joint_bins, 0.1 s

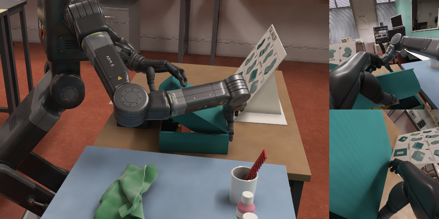R joints 15 55 -2 83 93 -77 -73, 442 -422 820, 14 5 -99, 42 90 10, 96, tips 14 -22 117, 21 121 113, 4 116 119, -13 118 115, -28 114 95. L joints 45 -15 -91 102 -21 -68 95, 259 -338 943, 19 -71 -68, -81 28 -52, 81, tips 15 2 124, 21 -94 126, 4 -94 125, -13 -95 122, -27 -94 107. Torso joints 283. Base. Camera -210 -1507 1468, 33 84 -43, 94 -35 3

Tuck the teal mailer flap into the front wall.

128 128 128 128 128 128 128 255 128 135 130 128 125 129 128 126 129 128 128 128 128 128 128 127 128 128 127 127 129 129 208 128 128 128 128 128 128 128 128 128 128 128 128 128 128 128 128 128 128 128
